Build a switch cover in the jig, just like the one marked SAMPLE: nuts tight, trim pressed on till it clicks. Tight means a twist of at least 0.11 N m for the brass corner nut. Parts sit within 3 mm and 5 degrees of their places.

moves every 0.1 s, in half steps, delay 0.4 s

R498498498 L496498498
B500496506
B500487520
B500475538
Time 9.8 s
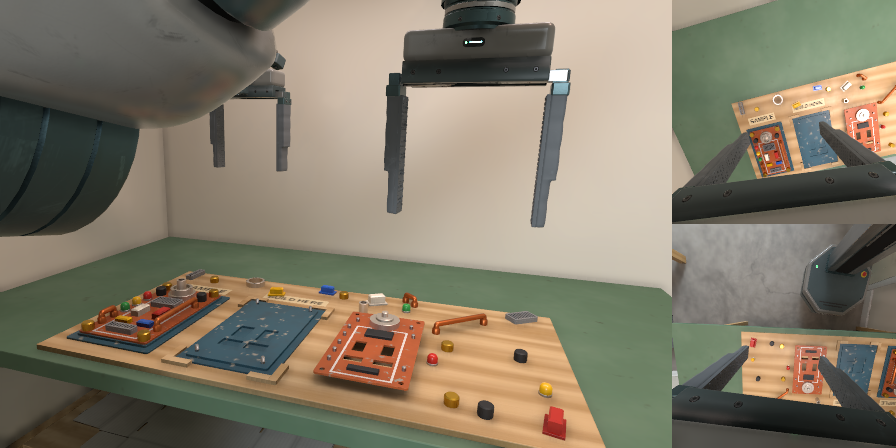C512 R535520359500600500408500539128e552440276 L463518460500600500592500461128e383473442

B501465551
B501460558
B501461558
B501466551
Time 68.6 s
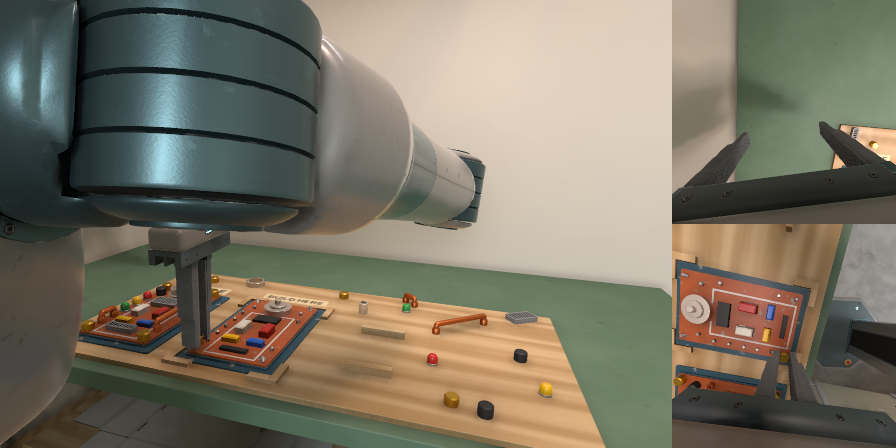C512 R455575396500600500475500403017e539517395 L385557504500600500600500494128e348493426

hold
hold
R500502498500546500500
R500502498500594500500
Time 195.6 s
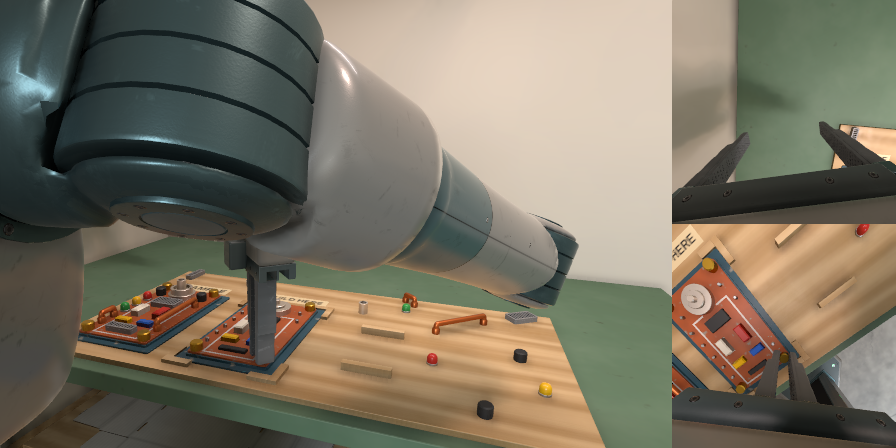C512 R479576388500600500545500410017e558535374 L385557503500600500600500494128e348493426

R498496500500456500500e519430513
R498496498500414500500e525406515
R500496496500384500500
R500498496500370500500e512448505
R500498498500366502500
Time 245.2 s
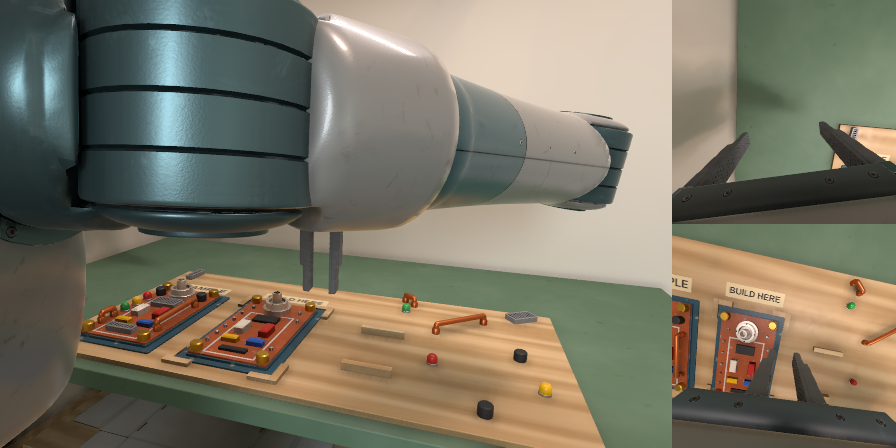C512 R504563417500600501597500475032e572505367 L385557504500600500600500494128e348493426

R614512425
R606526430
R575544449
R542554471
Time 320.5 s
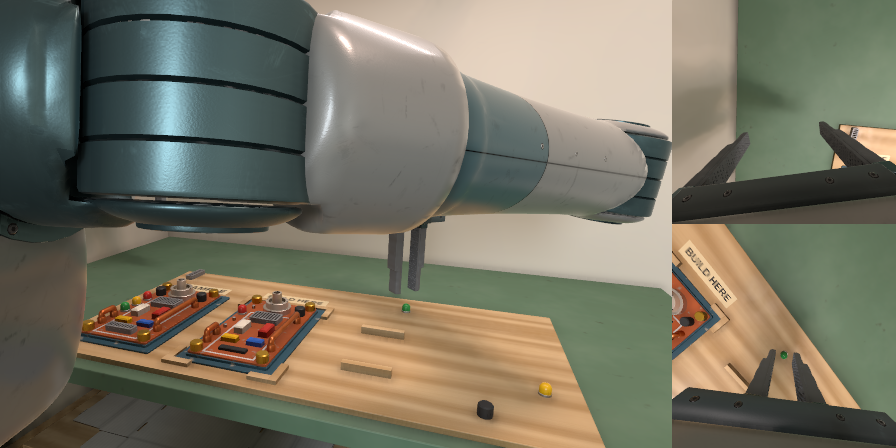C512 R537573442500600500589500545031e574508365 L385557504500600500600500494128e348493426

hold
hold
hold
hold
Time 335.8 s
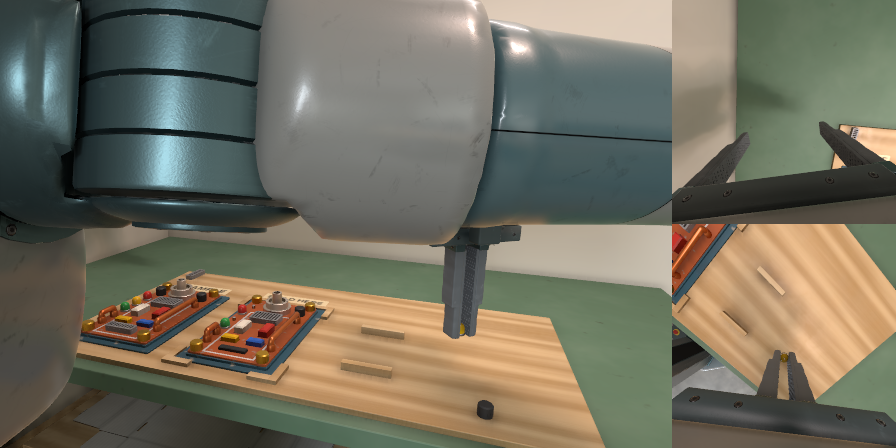C512 R540565389501600500595500531014e591502325 L385557504500600500600500494128e348493426

R365496556502508500500
R365496556502508500500e418508639
R367498554500506500500
R367498554500506502500
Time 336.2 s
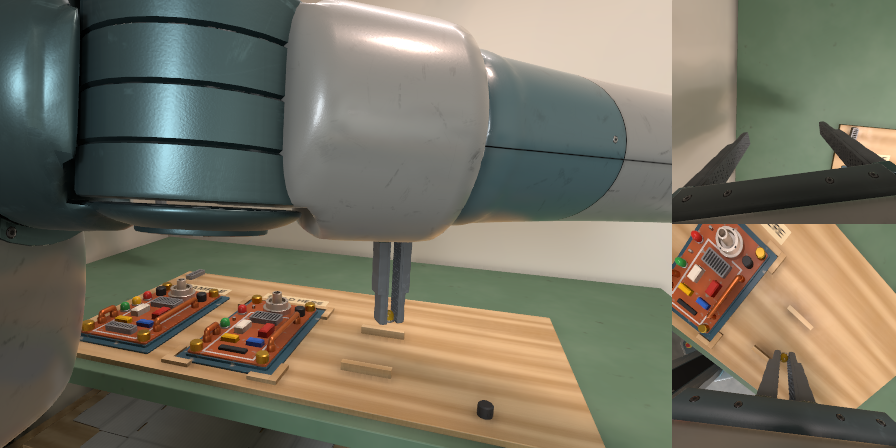C512 R518565398500600499596500527014e583506350 L385557504500600500600500494128e348493426

R367498554500506502500
R367498554502508502500
R369504554
R377514551502506500500
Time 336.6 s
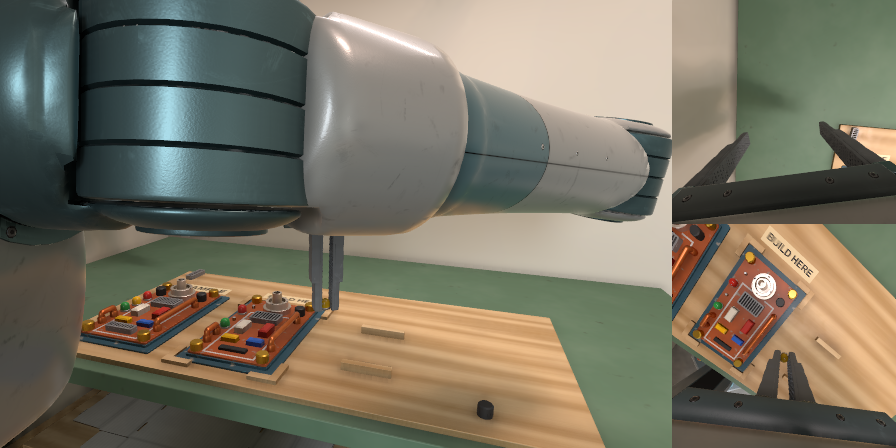C512 R495565408501600500597499523014e568507373 L385557504500600500600500494128e348493426

R408538537502506500500
R443556521
R476552507
R494536500
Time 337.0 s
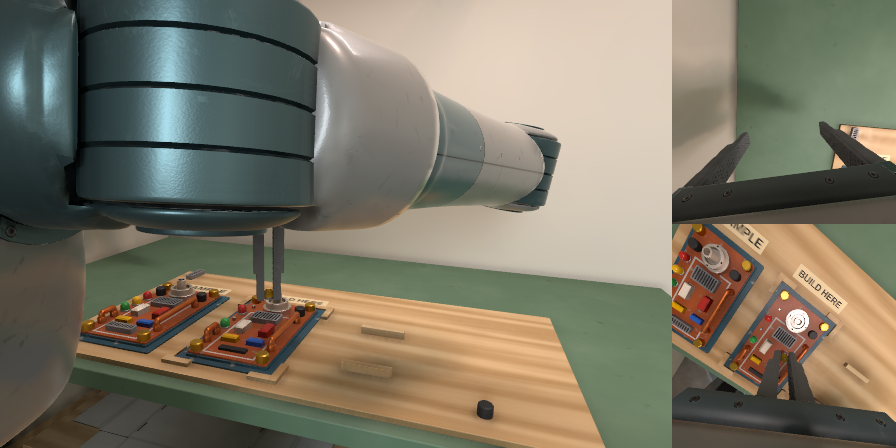C512 R473565417500600499598500519014e549509390 L385557504500600500600500494128e348493426

hold
R502506498
hold
R500500498
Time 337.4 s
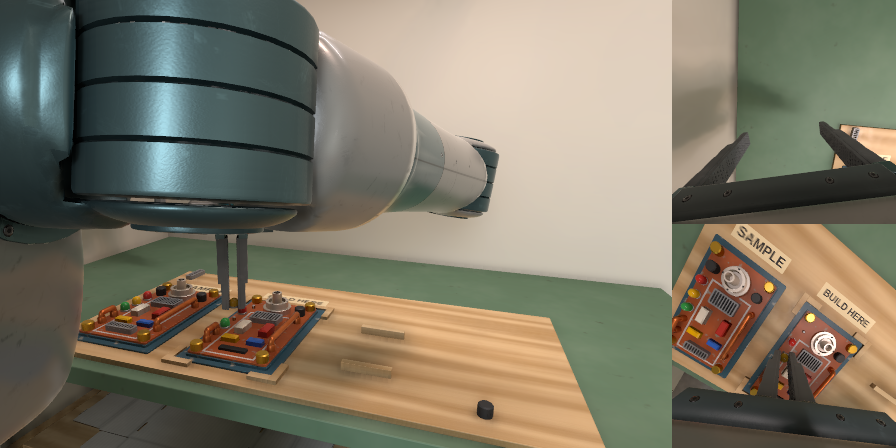C512 R463573421501600500599499517014e542513394 L385557504500600500600500494128e348493426

hold
hold
hold
hold
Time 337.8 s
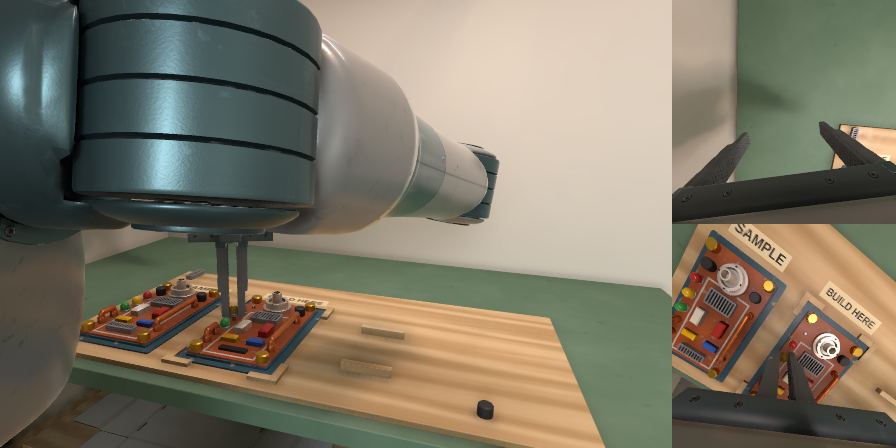C512 R463575421500600500599500517014e542515393 L385557504500600500600500494128e348493426

R502498498
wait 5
R502502498
R500504496
R500506496
R500506498
R500506498
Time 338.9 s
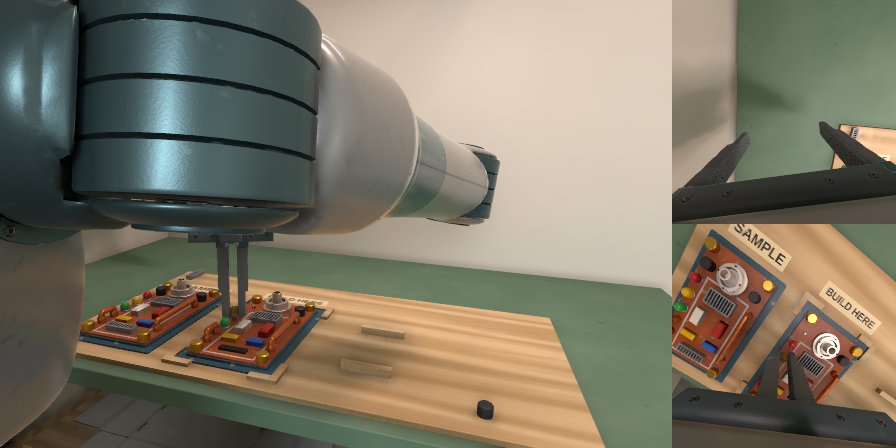C512 R463575421500600500599500517014e543515393 L385557504500600500600500494128e348493426

R500506498
hold
hold
hold
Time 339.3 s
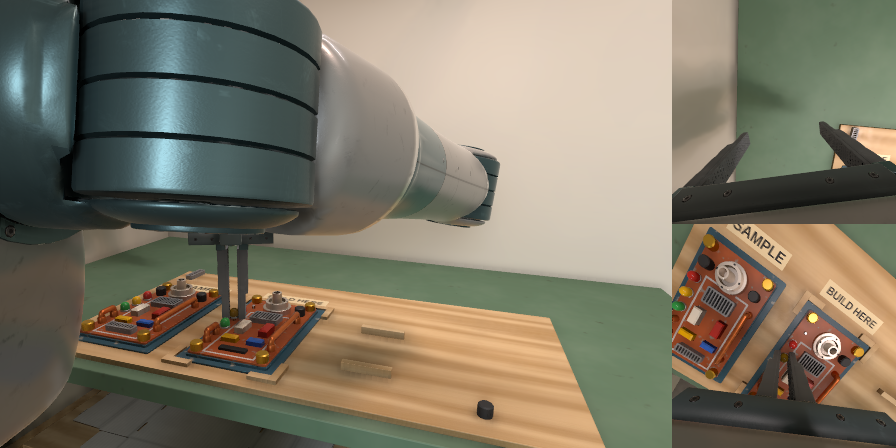C512 R463576421500600500599500517014e543516393 L385557504500600500600500494128e348493426

R500502498
R500506498
R502510498
R502512498
hold
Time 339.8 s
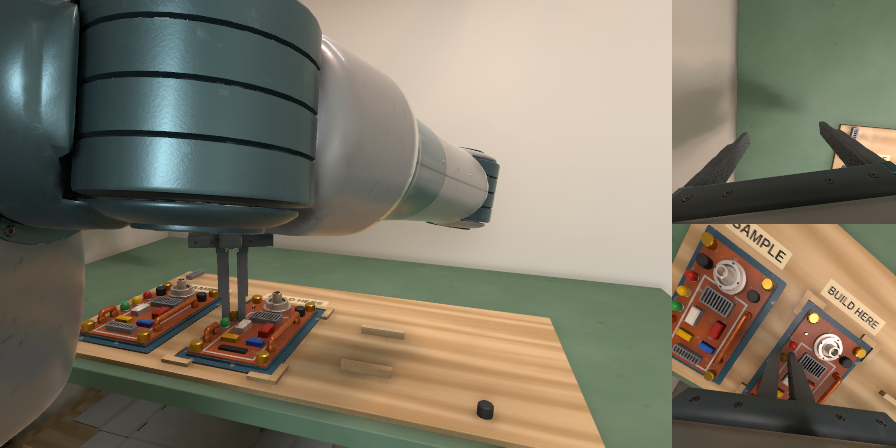C512 R463577421500600500599500517014e543516393 L385557504500600500600500494128e348493426

hold
hold
R502504498
R502496498
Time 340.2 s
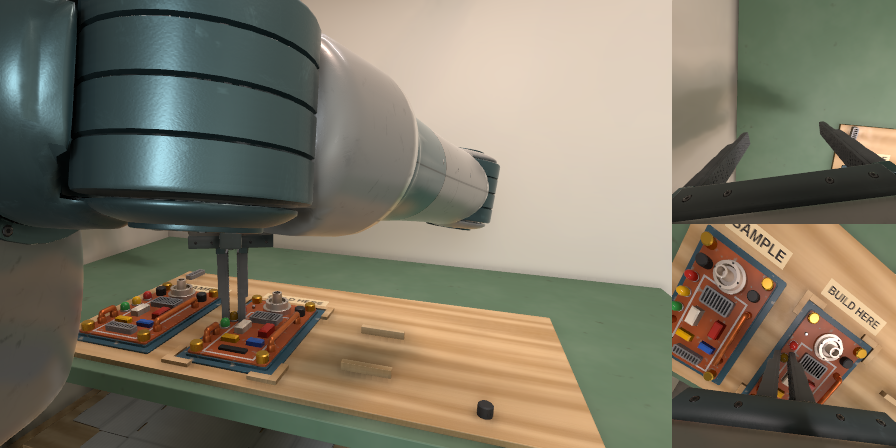C512 R463577421500600500599500517014e543516393 L385557503500600500600500494128e348493426

R502494498
hold
hold
hold
hold
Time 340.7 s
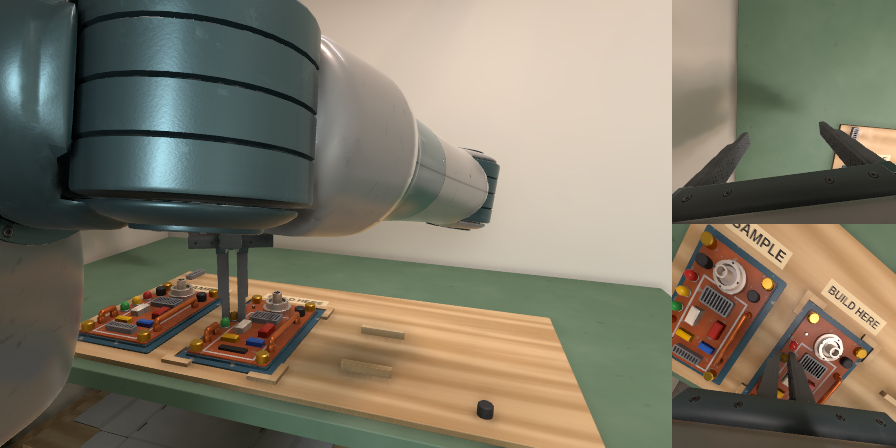C512 R463577421500600500599500517014e543516393 L385557504500600500600500494128e348493426

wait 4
R500494498
R500490498
R500486498
R500484498
R500488498
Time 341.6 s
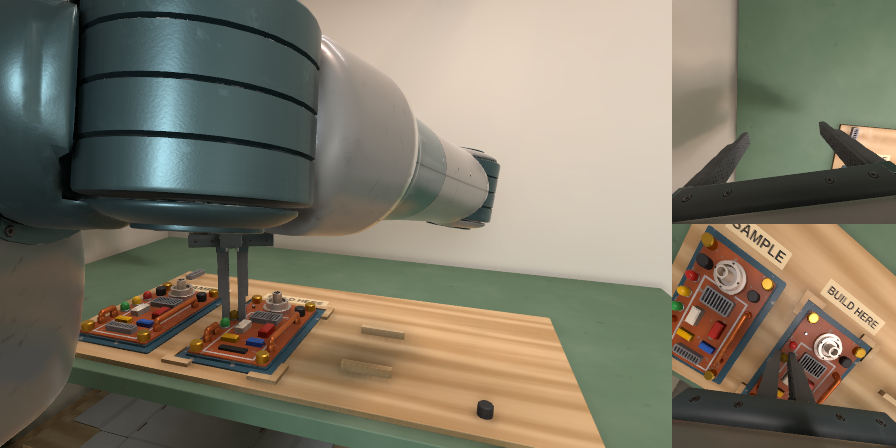C512 R463577421500600500599500517014e543516393 L385557504500600500600500494128e348493426

R500492498
hold
hold
hold
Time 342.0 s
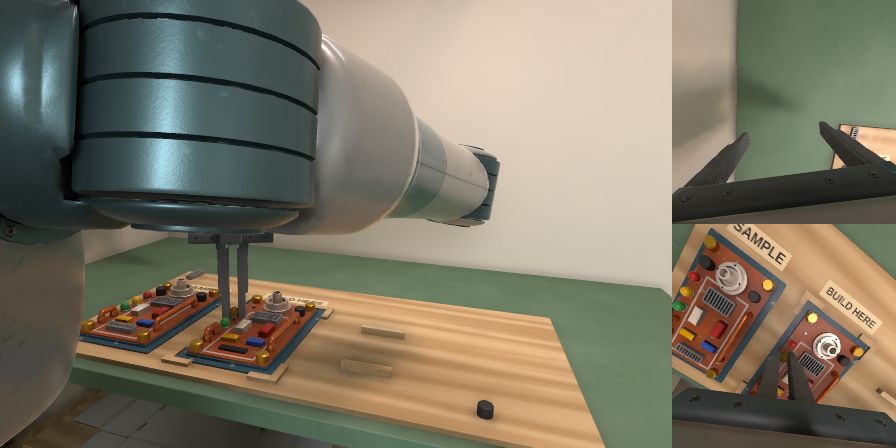C512 R463575421500600500599500517014e543515393 L385557504500600500600500494128e348493426

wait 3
R500504498
R500508498
R500510498
R500510498
R500508498
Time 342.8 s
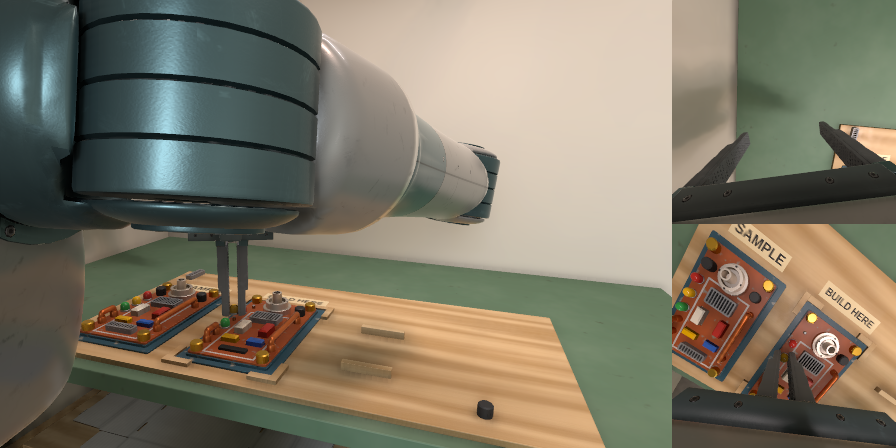C512 R463574421500600500599500517014e543515393 L385557504500600500600500494128e348493426

R500506498
hold
hold
hold
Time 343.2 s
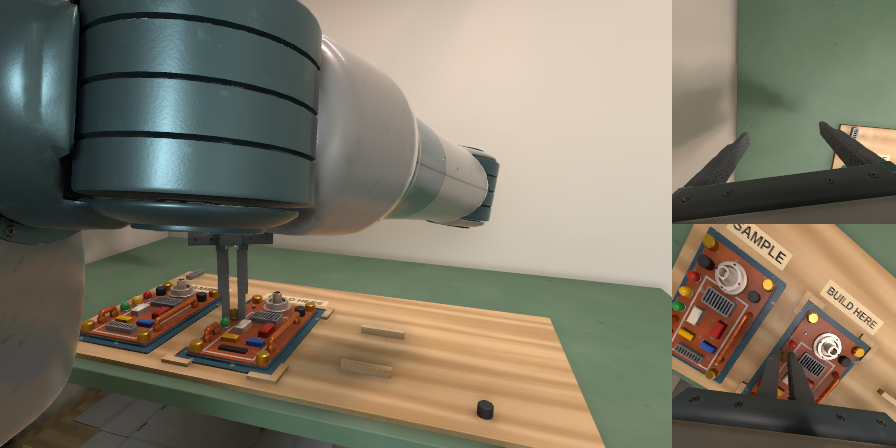C512 R463576421500600500599500517014e542516393 L385557504500600500600500494128e348493426

R500502498
R500506498
R502510498
R502512498
R502514498
hold
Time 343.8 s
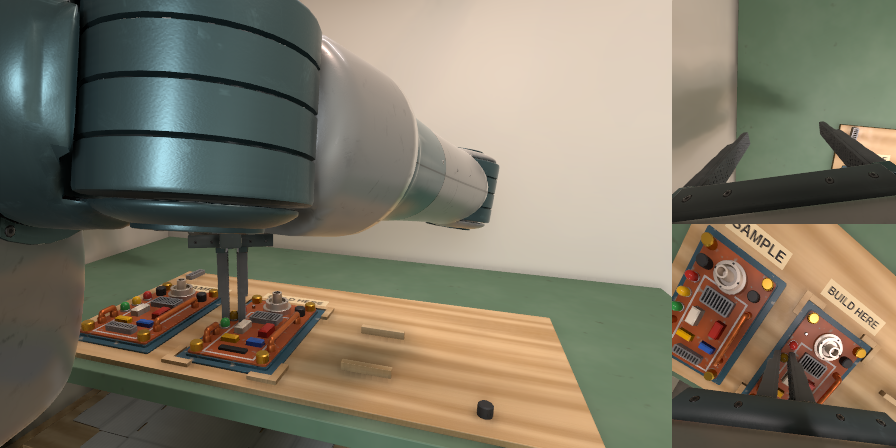C512 R463577421500600500599500517014e542516393 L385557504500600500600500494128e348493426

hold
R502504498
R502496498
R502494498
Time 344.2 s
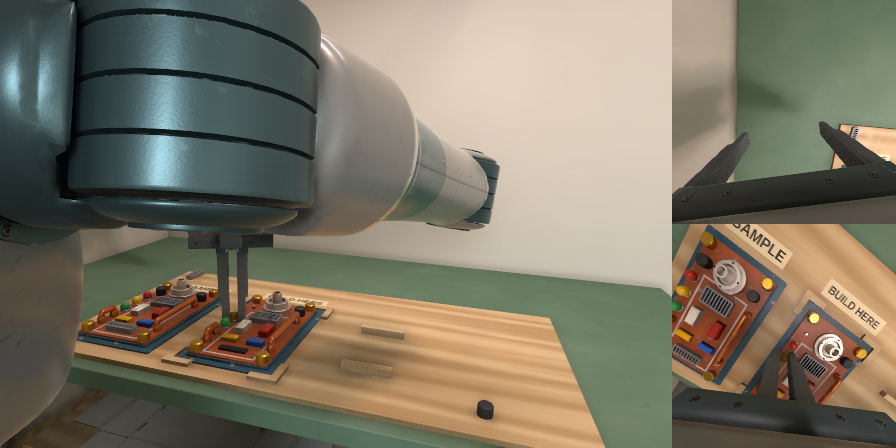C512 R463577421500600500599500517014e543517393 L385557503500600500600500494128e348493426

hold
R500494498
hold
hold
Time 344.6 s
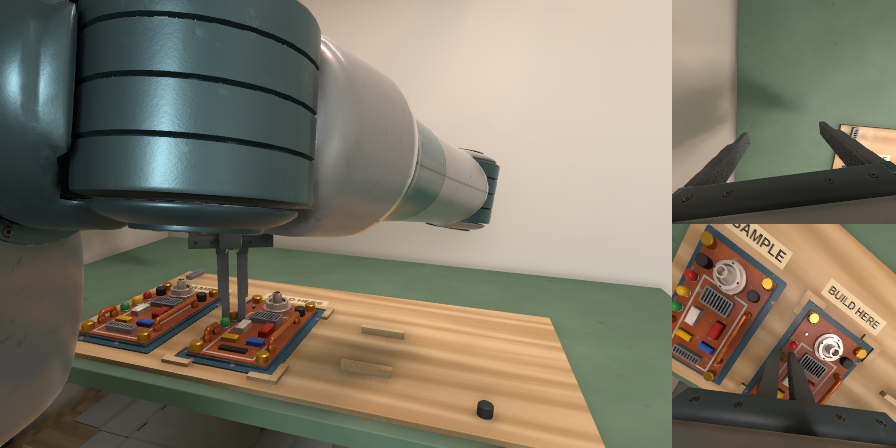C512 R463577421500600500599500517014e543517393 L385557504500600500600500494128e348493426

hold
hold
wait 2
R500494498
R500492498
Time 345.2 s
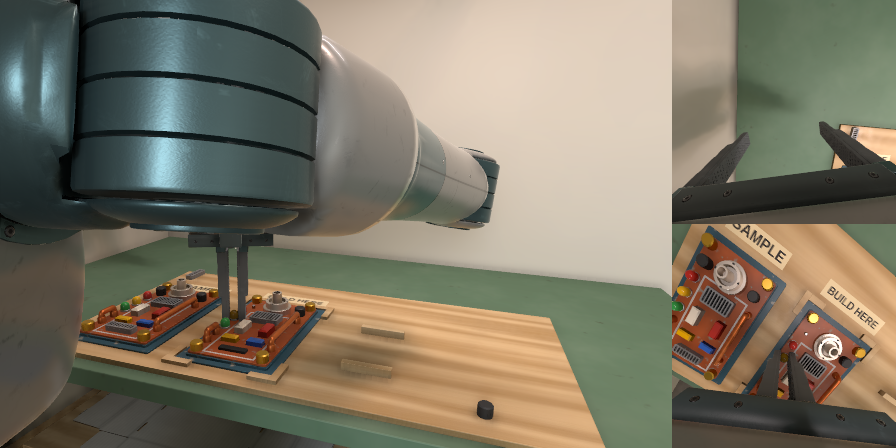C512 R463577421500600500599500517014e543516393 L385557504500600500600500494128e348493426

R500486498
R500484498e502486502
R500486498
hold
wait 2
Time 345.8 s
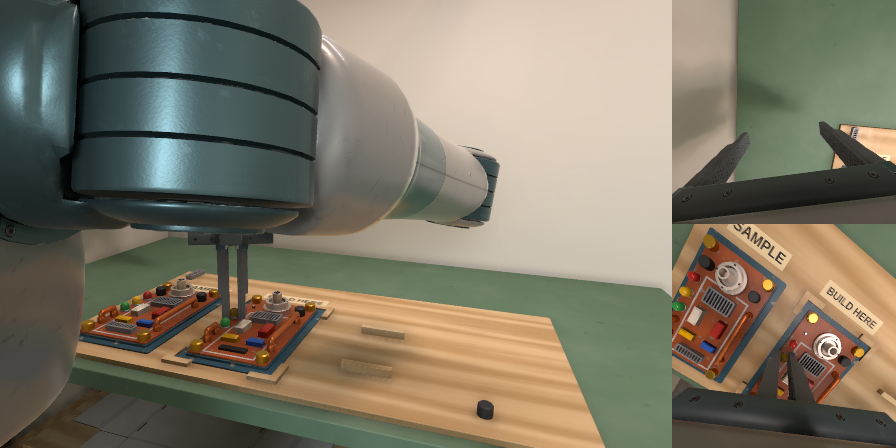C512 R463575421500600500599500517014e543515393 L385557504500600500600500494128e348493426

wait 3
R500502498
R502508498
R502510498
R502510498
R500508498
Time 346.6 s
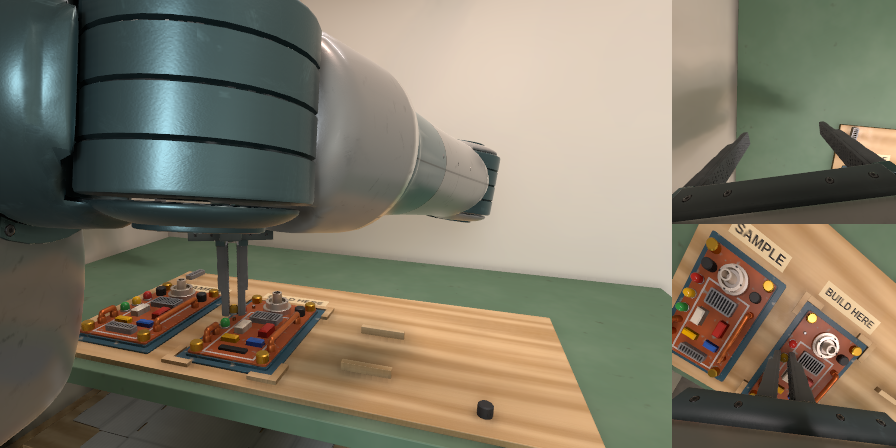C512 R463574421500600500599500517014e543514393 L385557504500600500600500494128e348493426

R500508498
hold
hold
hold
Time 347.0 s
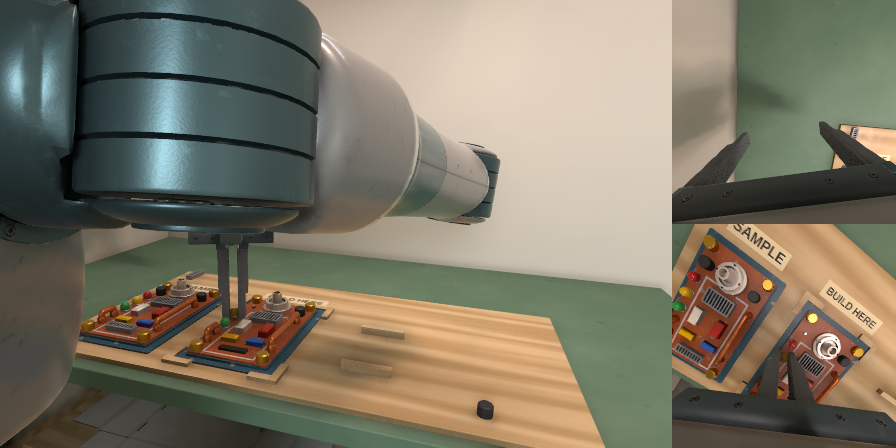C512 R463576421500600500599500517014e543515393 L385557504500600500600500494128e348493426

hold
R500502498
R500508498
R500514498
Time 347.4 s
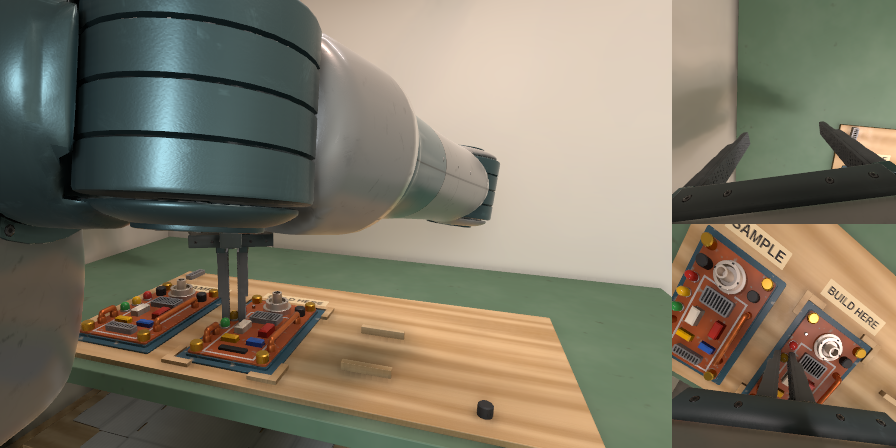C512 R463577421500600500599500517014e543515393 L385557504500600500600500494128e348493426

R502516498
R502518498
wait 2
R502506498
R502496498
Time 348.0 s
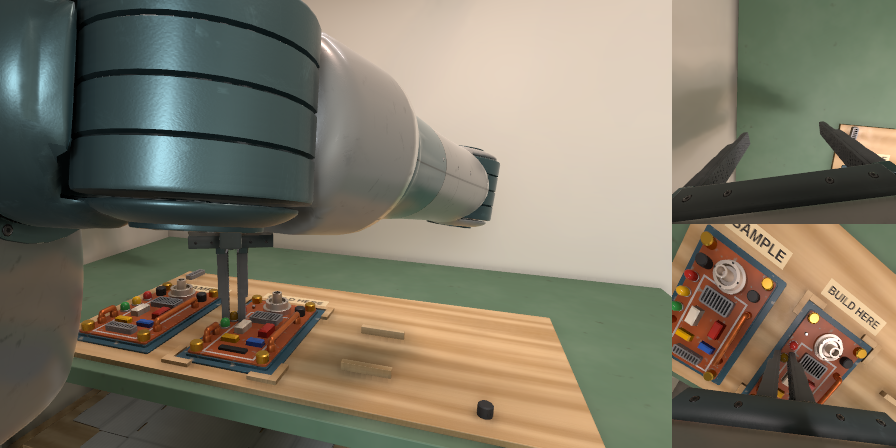C512 R463577421500600500599500517014e543516393 L385557503500600500600500494128e348493426

R502494498
hold
hold
R500494498
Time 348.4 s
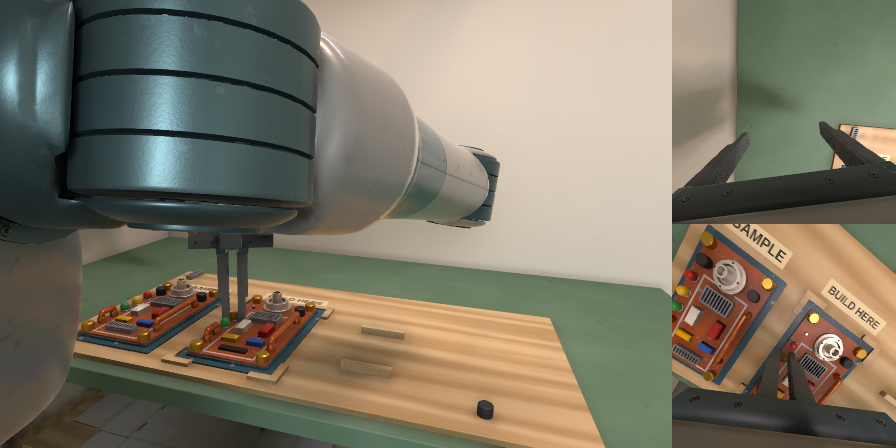C512 R463577421500600500599500517014e543516393 L385557503500600500600500494128e348493426

hold
hold
hold
hold
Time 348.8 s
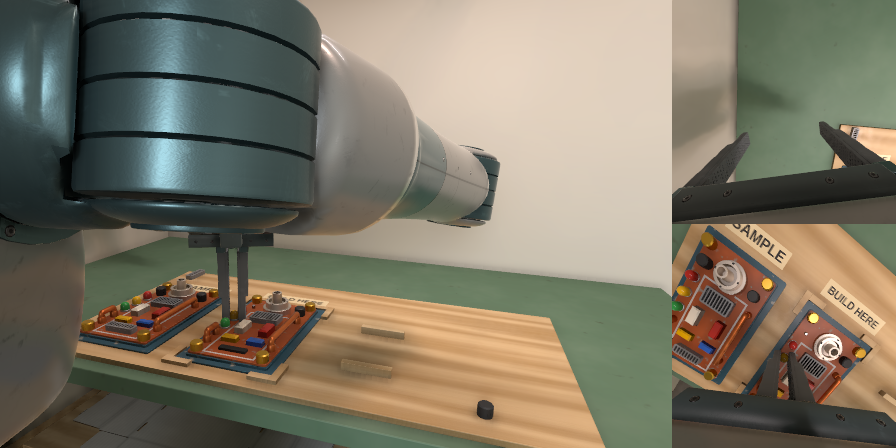C512 R463577421500600500599500517014e543515393 L385557504500600500600500494128e348493426

hold
hold
R500496498
R500492498
R500486498
R500484498
R500486498
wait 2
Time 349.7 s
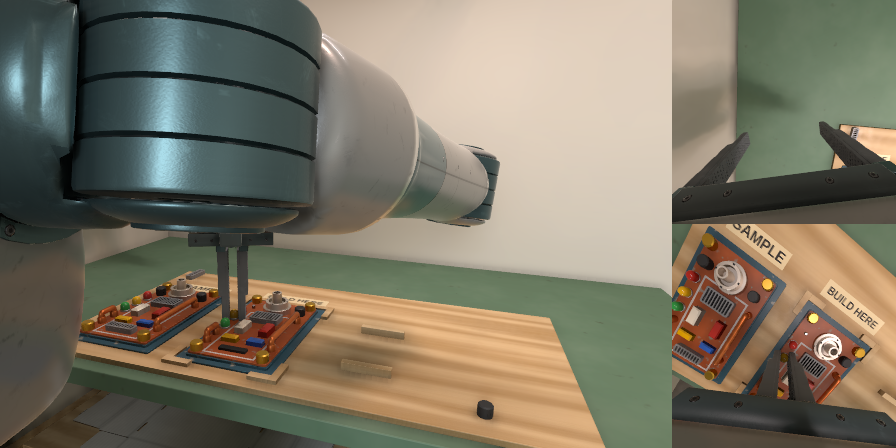C512 R463576421500600500599500517014e543515393 L385557504500600500600500494128e348493426

hold
hold
hold
hold
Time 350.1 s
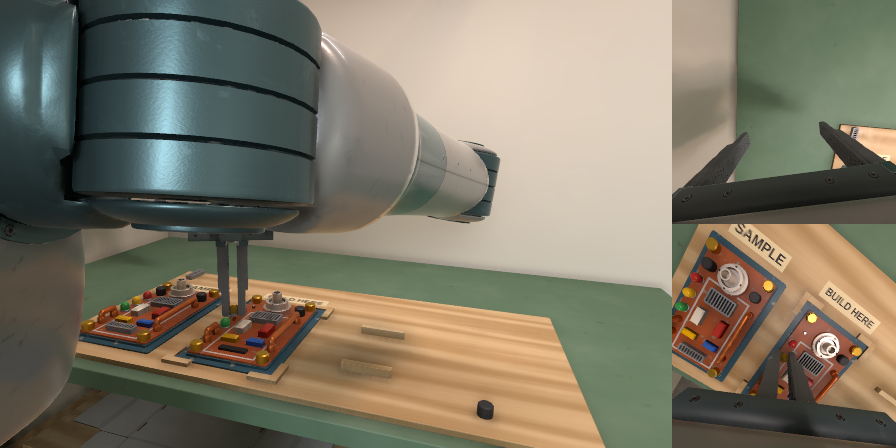C512 R463574421500600500599500517014e543514393 L385557504500600500600500494128e348493426

R500504498
R500508498
R502512498
R502510498
R502508498
R500506498
hold
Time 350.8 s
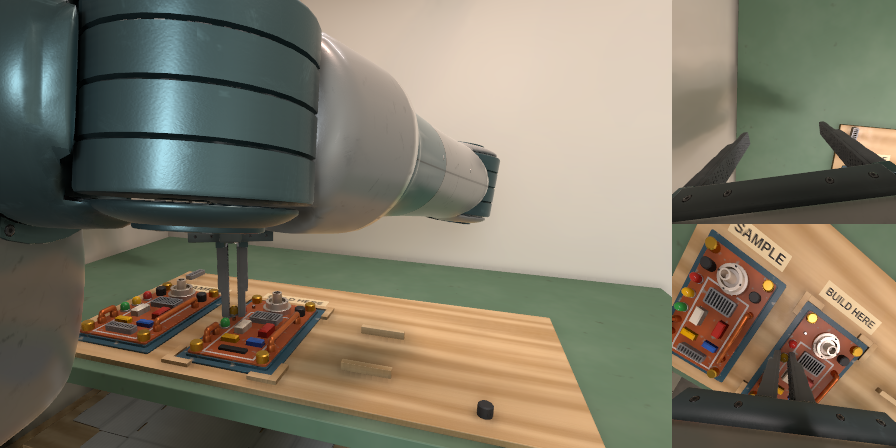C512 R463575421500600500599500517014e543515393 L385557504500600500600500494128e348493426

hold
hold
hold
R500504498
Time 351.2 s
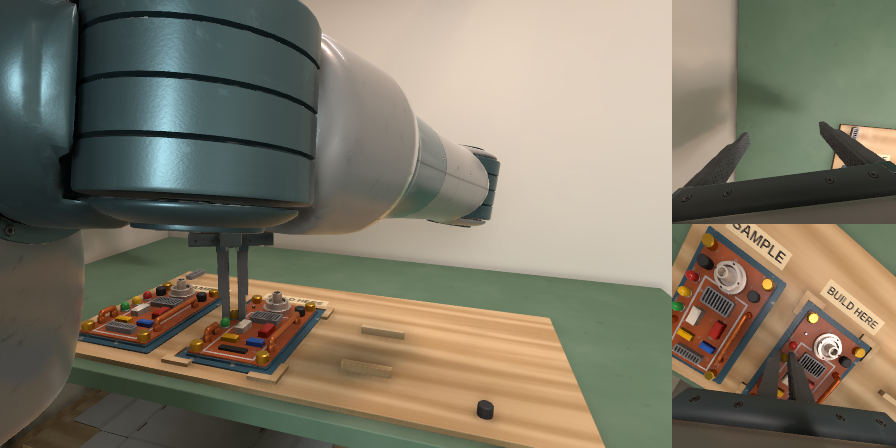C512 R463577421500600500599500517014e543516393 L385557504500600500600500494128e348493426

R500510498
R500516498
R502520498
hold
R502522498
hold
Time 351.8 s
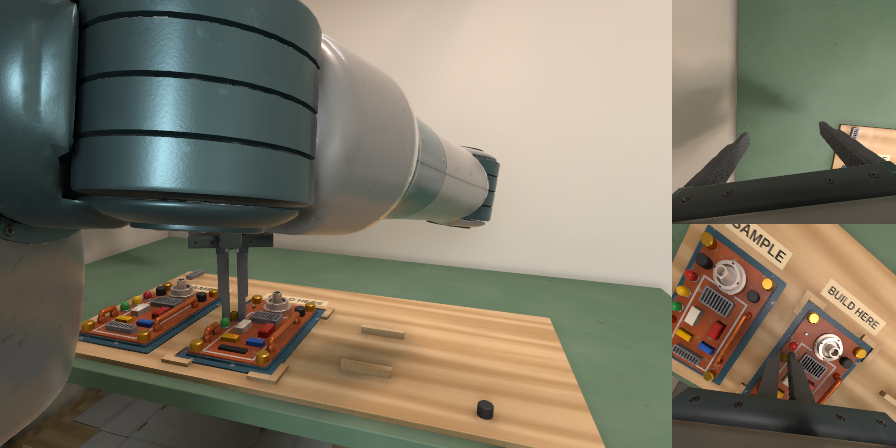C512 R463577421500600500599500517014e543516393 L385557503500600500600500494128e348493426

hold
R502508498
R502496498
R502494498
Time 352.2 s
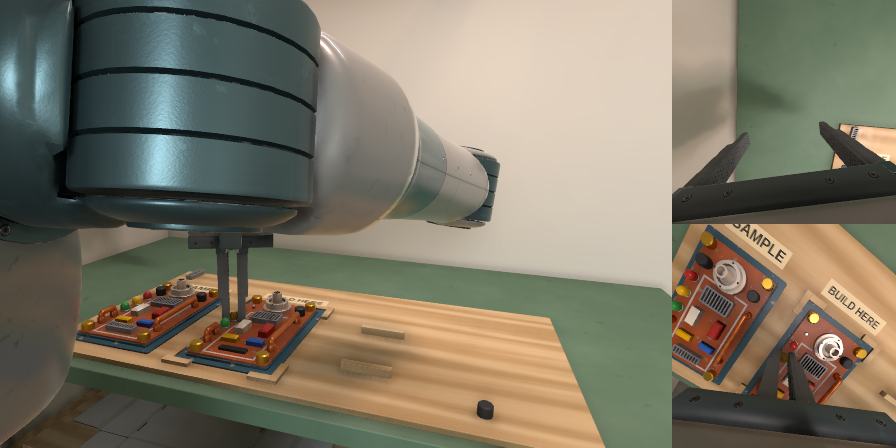C512 R463577421500600500599500517014e543516393 L385557503500600500600500494128e348493426

hold
hold
hold
hold
R500498498
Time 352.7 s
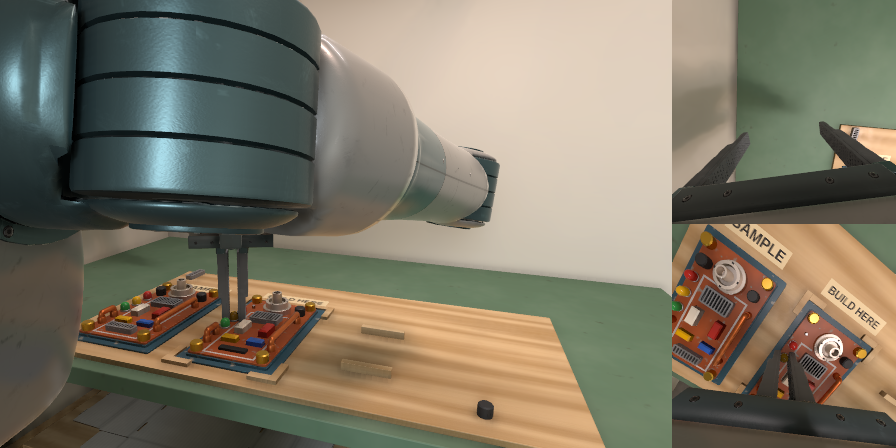C512 R463577421500600500599500517014e543516393 L385557504500600500600500494128e348493426

hold
hold
hold
hold
hold
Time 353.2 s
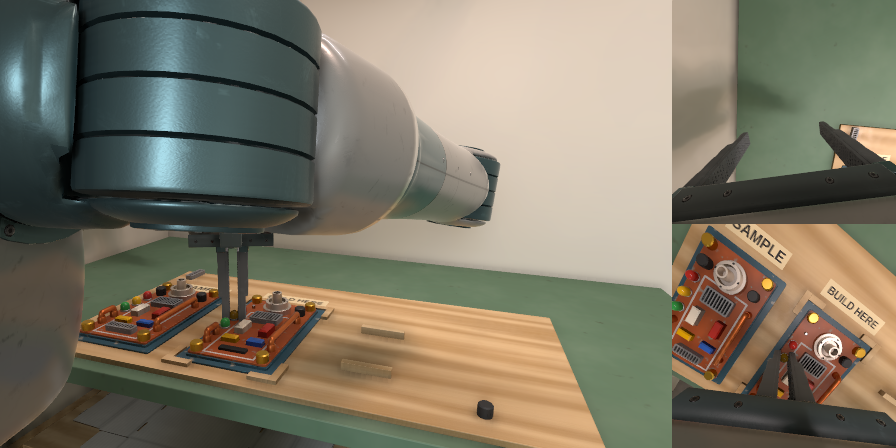C512 R463577421500600500599500517014e543516393 L385557504500600500600500494128e348493426

R500496498
R500492498
R500486498
R500484498
R500486498
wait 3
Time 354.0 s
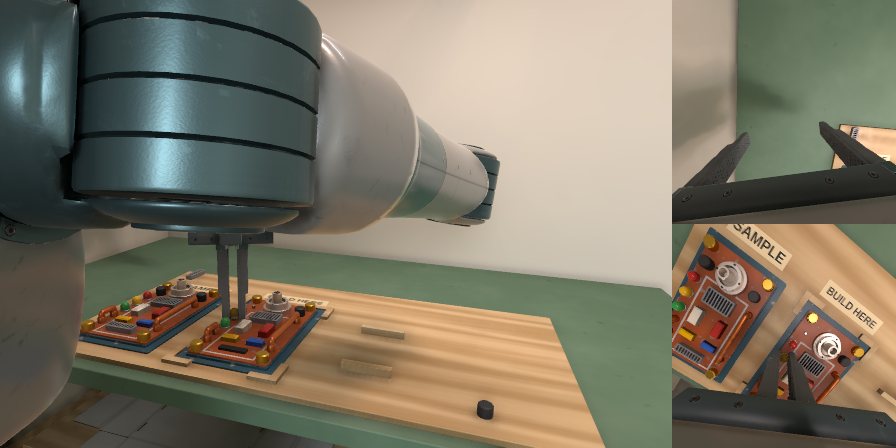C512 R463575421500600500599500517014e543515393 L385557504500600500600500494128e348493426

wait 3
R500504498
R500508498
R500510498
R500510498
R500508498
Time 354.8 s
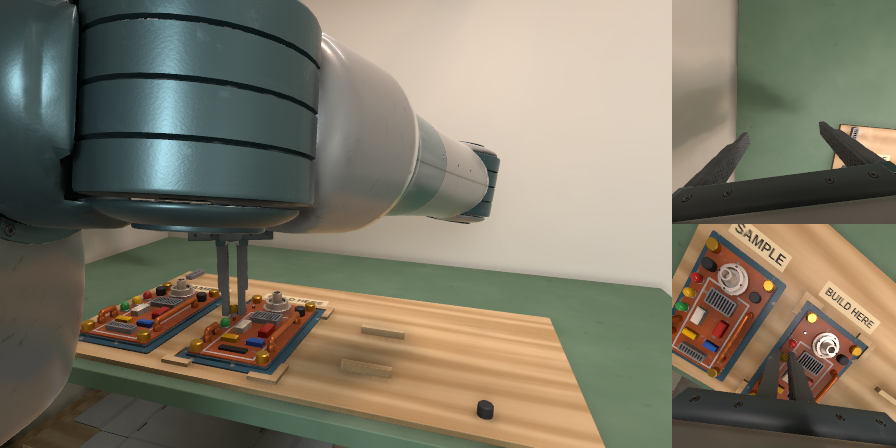C512 R463574421500600500599500517014e543514393 L385557504500600500600500494128e348493426

R502506498
R502504498
hold
hold
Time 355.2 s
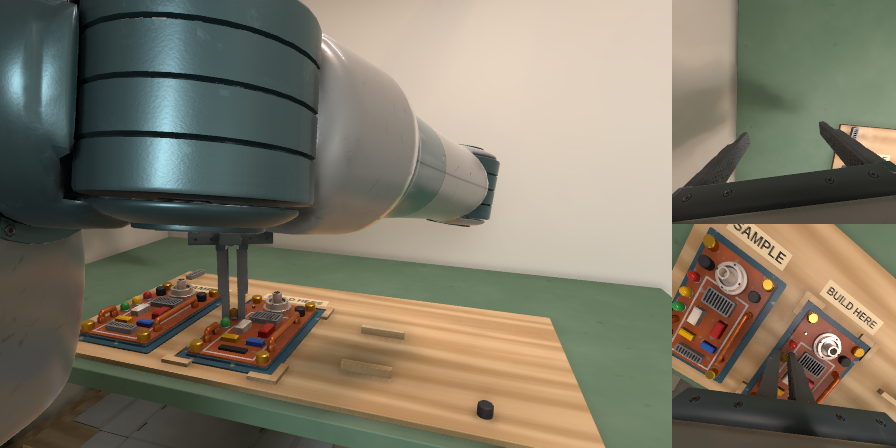C512 R463576421500600500599500517014e542516393 L385557504500600500600500494128e348493426

R500498498
hold
hold
R500500498
R500502498
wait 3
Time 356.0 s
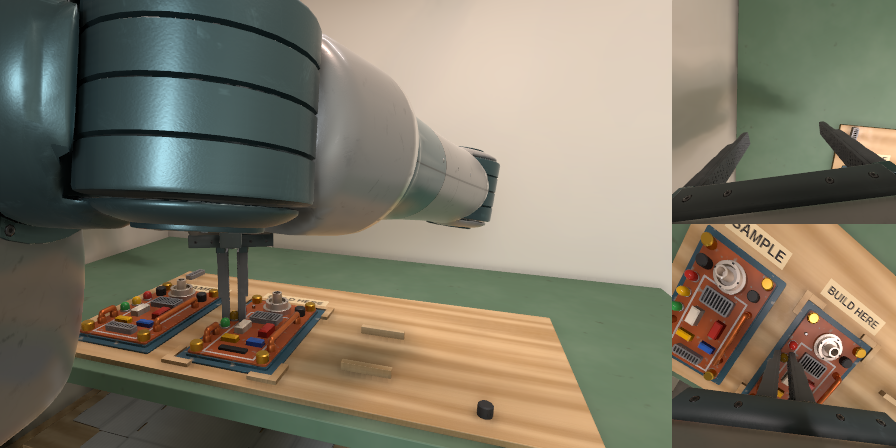C512 R463577421500600500599500517014e543516393 L385557504500600500600500494128e348493426

hold
hold
R502506498
R502512498
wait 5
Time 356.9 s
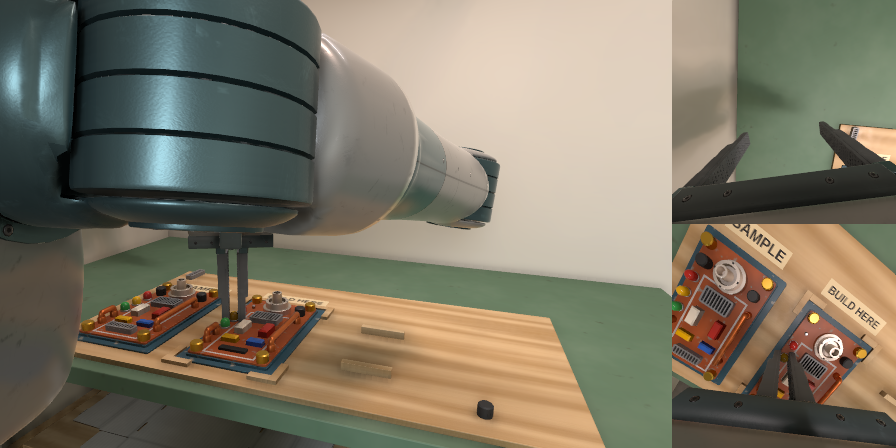C512 R463577421500600500599500517014e543516393 L385557503500600500600500494128e348493426

R502508498
R502504498
R502502498
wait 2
R500500498
R500496498
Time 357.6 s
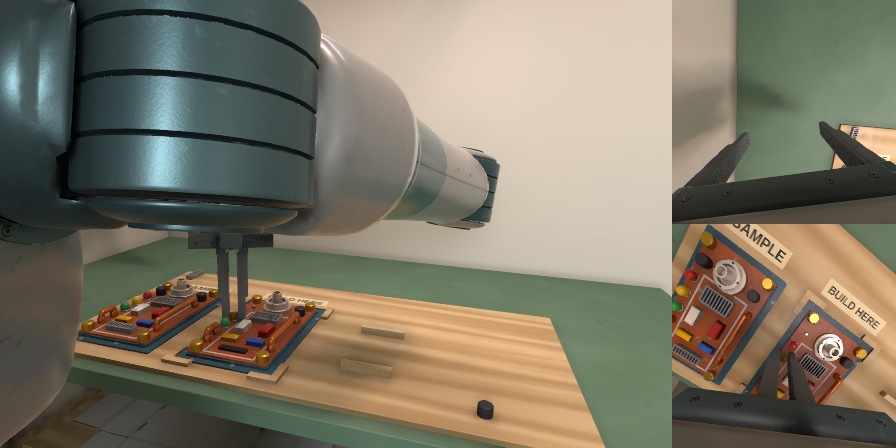C512 R463577421500600500599500517014e543516393 L385557504500600500600500494128e348493426

hold
hold
hold
hold
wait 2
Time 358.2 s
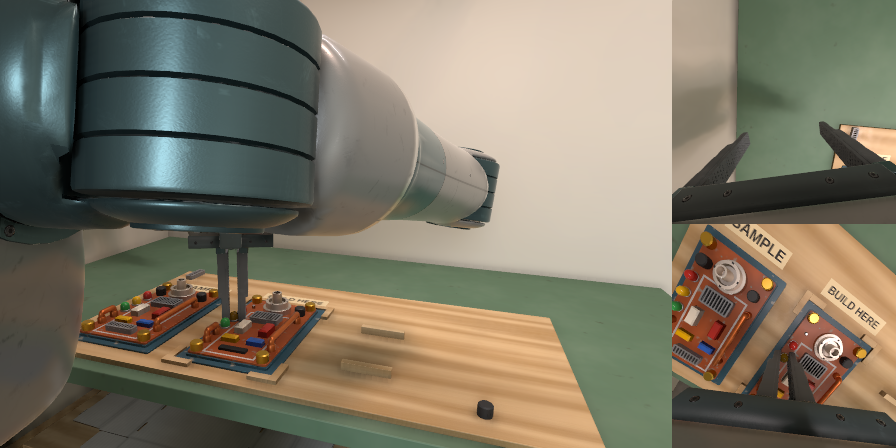C512 R463577421500600500599500517014e543516393 L385557504500600500600500494128e348493426

R502500498
hold
R502500498500500500515
R500500498500500500506
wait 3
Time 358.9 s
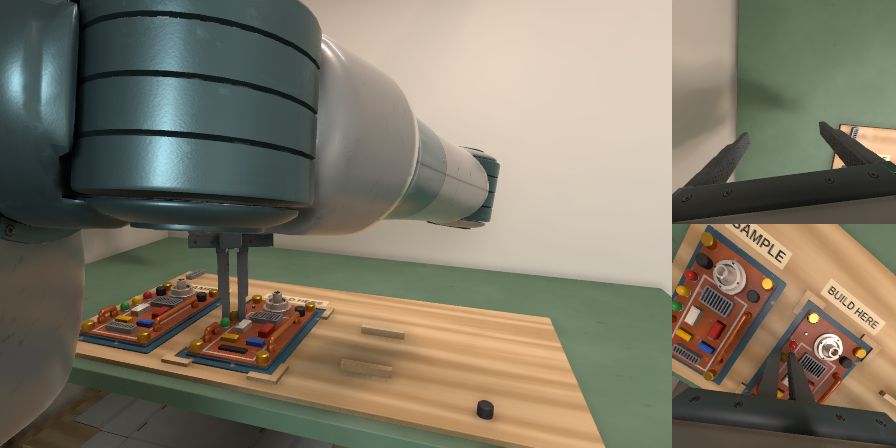C512 R463577421500600500599500517028e543516393 L385557504500600500600500494128e348493426

R500496498
R500494498
hold
R500494498
hold
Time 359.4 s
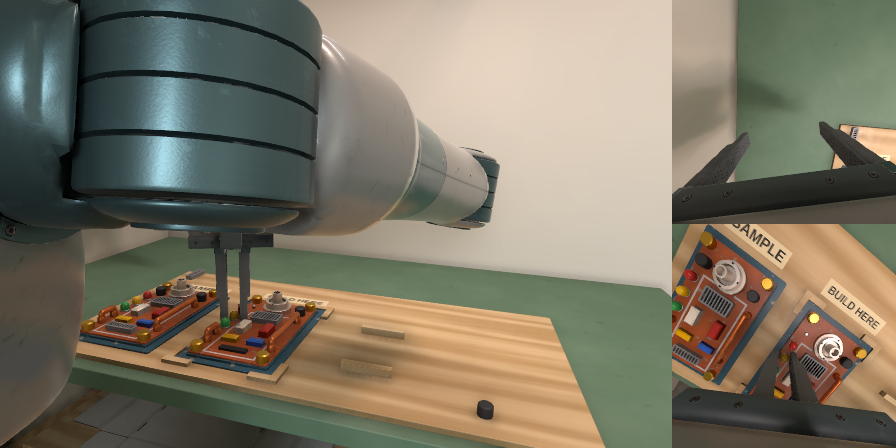C512 R463577421500600500599500517020e543516393 L385557504500600500600500494128e348493426

R500498498500500500480
hold
hold
hold
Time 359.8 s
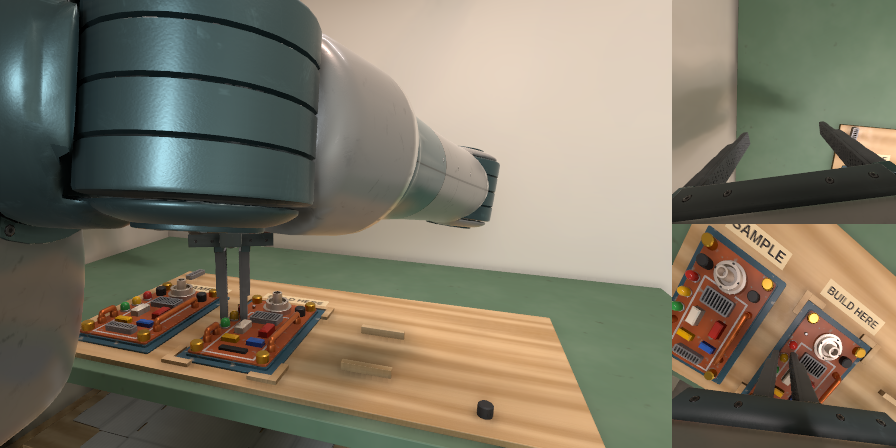C512 R463576421500600500599500517020e543516393 L385557504500600500600500494128e348493426

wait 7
R500508498
R500512498
R500514498
hold
hold
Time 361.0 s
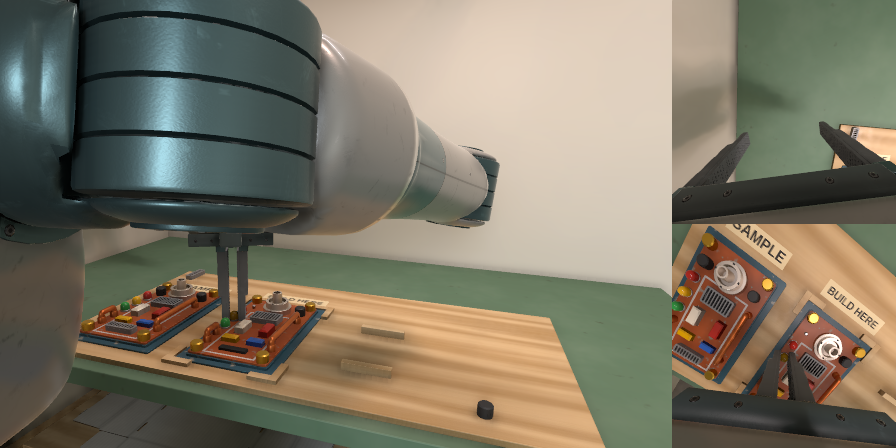C512 R463577421500600500599500517014e542516393 L385557504500600500600500494128e348493426

hold
hold
hold
R500504498
R500496498
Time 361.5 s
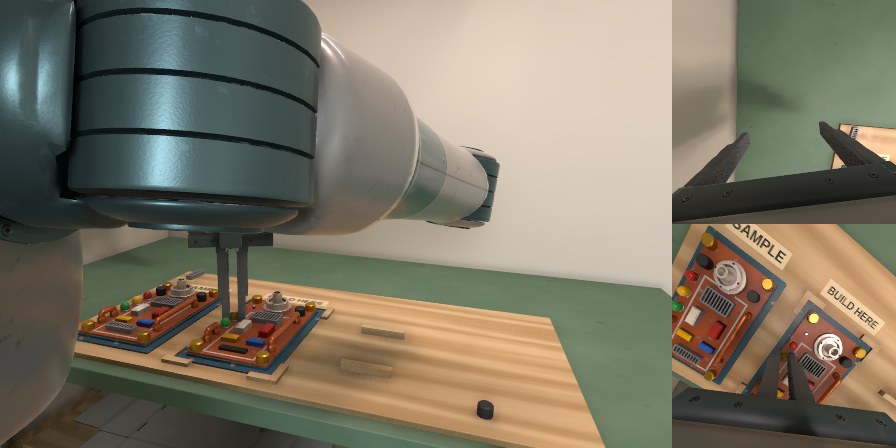C512 R463577421500600500599500517014e542516393 L385557503500600500600500494128e348493426

R500494498
hold
hold
hold
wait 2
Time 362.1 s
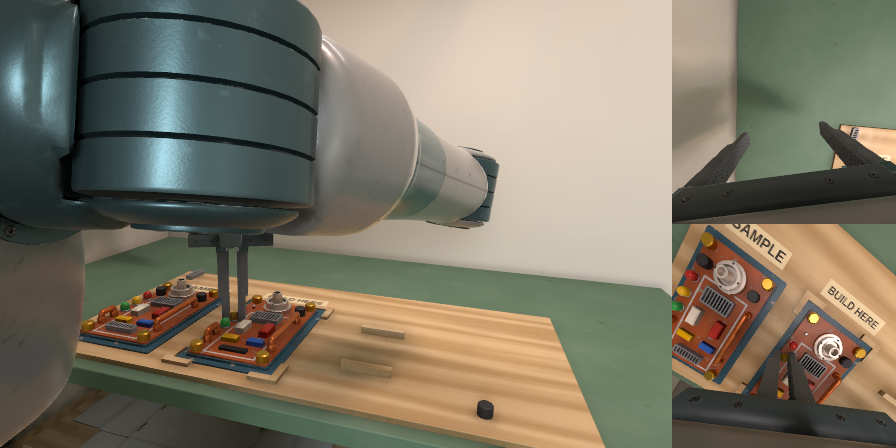C512 R463577421500600500599500517014e542516393 L385557504500600500600500494128e348493426

R500498498
R500502498
hold
R500500498500500500514
R500500498500500500507
hold
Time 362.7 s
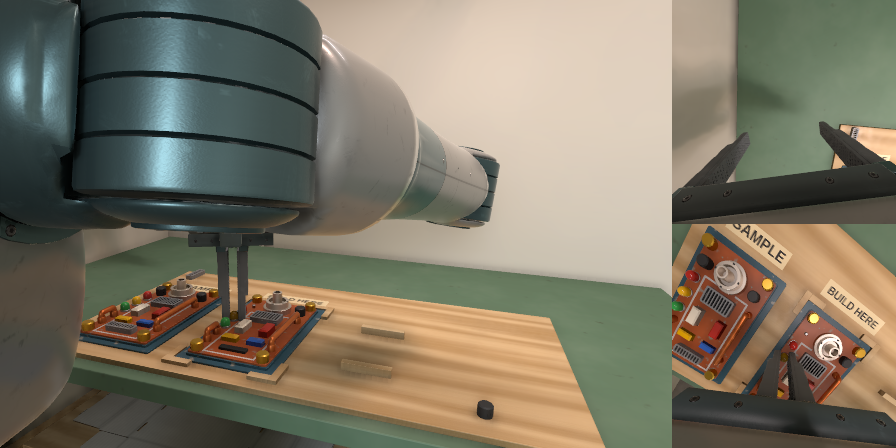C512 R463577421500600500599500517014e543516393 L385557504500600500600500494128e348493426

R502500498
R502496498
R502478498
R504454496
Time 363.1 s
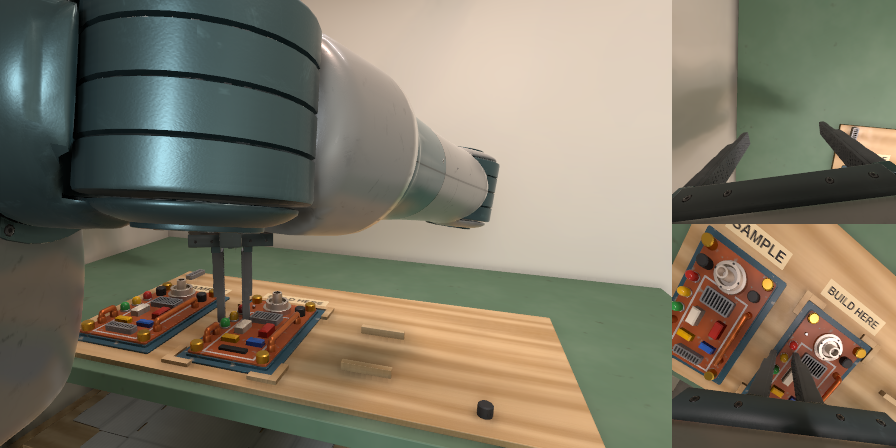C512 R463577421500600500599500517021e542516393 L385557504500600500600500494128e348493426

R521428483500506500500
R544418467500512500500
R575436448500516500500
R598464432500518500513e592478430
